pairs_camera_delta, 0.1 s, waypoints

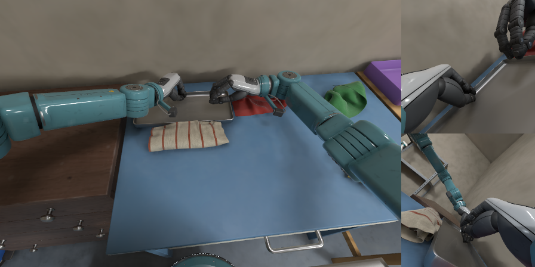R 43 -103 585, -78 42 46, -62 -48 -62, 0, tips 15 45 123, 22 55 125, 4 50 124. L -64 -135 657, 31 23 92, -24 96 -15, 0, tips 14 -39 124, 21 -48 125, 4 -49 124. Base. Head -6 54. Camera 1261, 0 -58 -81

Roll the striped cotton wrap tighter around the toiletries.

R: position x=+2 y=+2 z=-1 rotation rx=+0.0 ry=+0.1 rz=-0.1 thumb thumb_x=+0 thumb_y=-5 thumb_z=+0 index index_x=+0 index_y=+3 index_z=+0 middle middle_x=+0 middle_y=+5 middle_z=+1 | L: position x=+0 y=+2 z=-1 rotation rx=-0.3 ry=+0.2 rz=-0.1 thumb thumb_x=+0 thumb_y=-3 thumb_z=-1 index index_x=+0 index_y=-2 index_z=+0 middle middle_x=+0 middle_y=+0 middle_z=+0 | base forward=+0 left=+0 turn_left=+0.0 | head pan=+0.3 tilt=+0.0
